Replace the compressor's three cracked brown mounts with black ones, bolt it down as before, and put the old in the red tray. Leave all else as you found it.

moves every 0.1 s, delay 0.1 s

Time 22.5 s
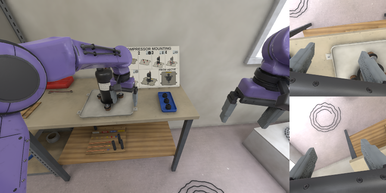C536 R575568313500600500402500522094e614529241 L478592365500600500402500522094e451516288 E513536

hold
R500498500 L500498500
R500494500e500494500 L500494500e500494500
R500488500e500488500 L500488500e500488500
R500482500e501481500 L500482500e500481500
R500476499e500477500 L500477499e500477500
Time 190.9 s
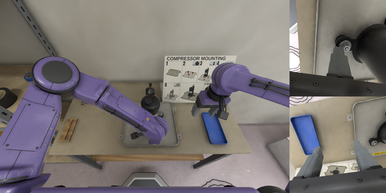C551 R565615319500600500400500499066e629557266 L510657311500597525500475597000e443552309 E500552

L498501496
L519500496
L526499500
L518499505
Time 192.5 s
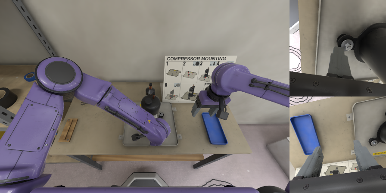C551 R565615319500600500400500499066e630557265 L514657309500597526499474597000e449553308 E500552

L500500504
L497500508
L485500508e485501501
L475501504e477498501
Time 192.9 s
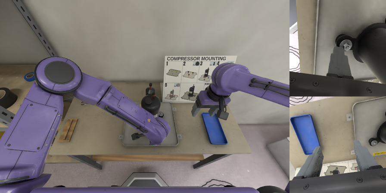C551 R565615319500600500400500499066e629557265 L513657311500597526500474597000e446553309 E500552

L475501501e481497500
L487501497
L509500496
L524500498
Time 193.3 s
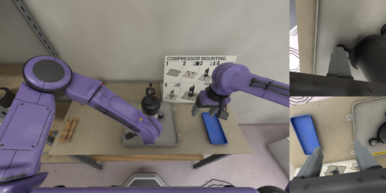C551 R565615319500600500400500499066e630557265 L507657310501597526500474597000e444552308 E500552

L523499503
L509499507
L488500507e488500501
L474501505e477499501
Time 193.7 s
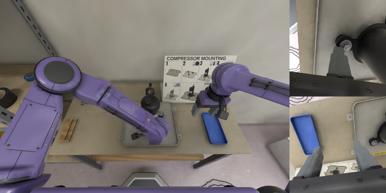C551 R565615319500600500400500499066e629557266 L513657310500597525500475597000e446553309 E500552

L475501501
L488501497
L509500497
L524499497
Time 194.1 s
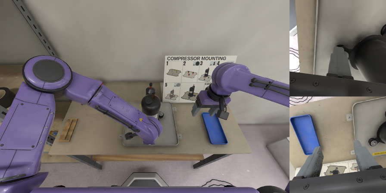C551 R565615319500600500400500499066e630557265 L507657310500597526500474597000e444552308 E500552

L523499503
L509500507
L488501507e487502502
L474501504e478498501
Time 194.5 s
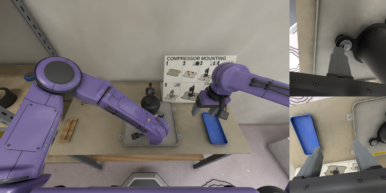C551 R565615319500600500400500499066e629557266 L513657311500597525500475597000e446553309 E500552

L474501501e481496500
L485501497e493497499
L507501496e511501500
R501500500 L523500497e521504500
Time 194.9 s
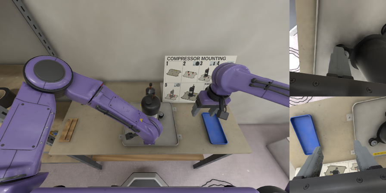C551 R565615319500600500400500499066e630557265 L507657310501597526500474597000e444552308 E500552

L523499503e518505500
L510499507e506503500
L488500507e488499501
L474501504e477498501
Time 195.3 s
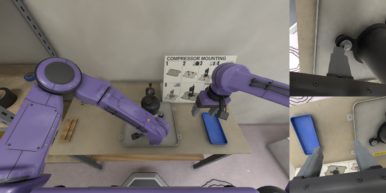C551 R565615319500600500400500499066e629557265 L513657311500597525500475597000e446553309 E500552

L474501501e481496500
L486502497
L508501496
L523500497
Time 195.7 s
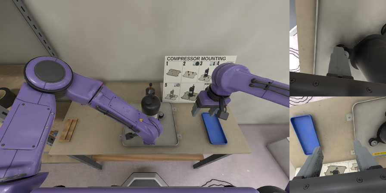C551 R565615319500600500400500499066e630557265 L507658310501597526500474597000e444552309 E500552

L523498503
L510499507
L488500507e487501501
L474501504e477498501
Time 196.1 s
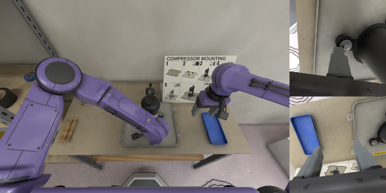C551 R565615319500600500400500499066e629557265 L513657311500597525500475597000e446553309 E500552

L474501501e480497500
L486501497
L508501496
L523499497500497500500
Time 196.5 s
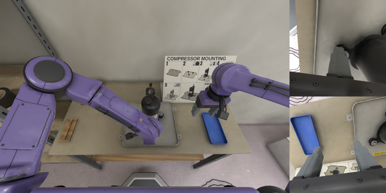C551 R565615319500600500400500499066e630557265 L507657310501597526500474597000e444552308 E500552

L522496497500483496500e518500499
L509493497500467492500e507495498
L498492497500456488500e500491497
L494492498499452487500e497489497
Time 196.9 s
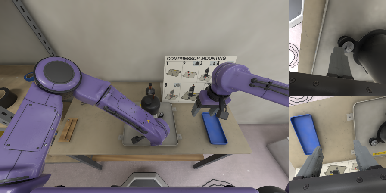C551 R565615319500600500400500499066e629557265 L513656309500597526473475593000e447551308 E500552

L495494500499452487500e498489497
L497495502499452488538e499490497
L497497504499452488500e500492497
L496498506500452488500e500493497
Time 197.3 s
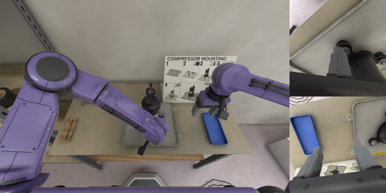C551 R565615319500600500400500499066e630557265 L511654309500597525421485559025e447547307 E500552

L495500508500453488500e499494498
L496501508500457489500e500496498
L498501506500471493500
hold
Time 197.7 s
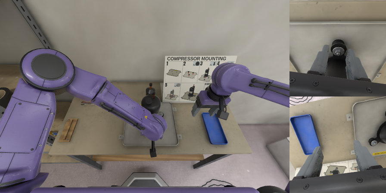C551 R565615319500600500400500499066e630557265 L510654312500597524400499506038e447545306 E500552

L500500500500497499500
hold
hold
L500502500499488500488
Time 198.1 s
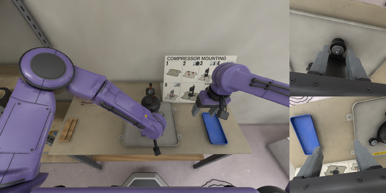C551 R565615319500600500400500499066e630557265 L510654312500597524400500499038e447545306 E500552

L502504501499476500500e516500498
L503505501500467500500e521500497
L503505500501468500500e521501497
L502506500501477500500
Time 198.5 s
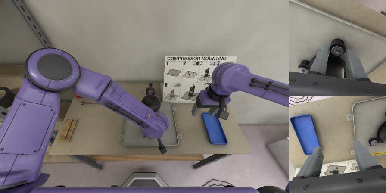C551 R565615319500600500400500499066e630557265 L511655312493597523405500470038e454545305 E500552

L501507500500487500500
L499506500500495500500
L499503500500498500474
hold
